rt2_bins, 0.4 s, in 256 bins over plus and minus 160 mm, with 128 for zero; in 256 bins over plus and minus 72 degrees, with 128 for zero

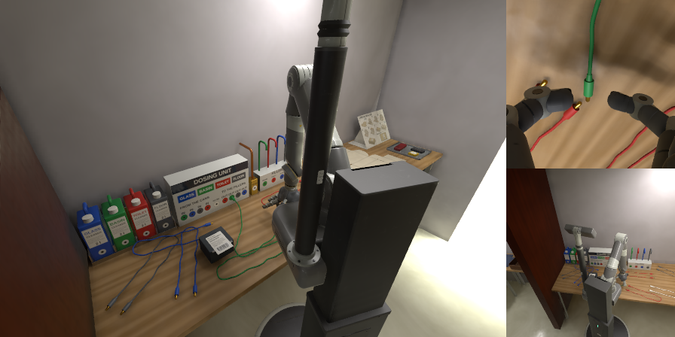R 413 -10 58, 10 -2 -100, 74 68 6, 38, tips 0 -32 158, 30 125 157, 0 30 160, -30 125 157. Base. Camera -442 389 841, 85 -21 -48, -25 -97 -1

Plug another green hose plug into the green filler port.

0 130 129 109 128 127 127 208 128 132 127 128 128 128 128 124 128 128 128 128 128 128 128
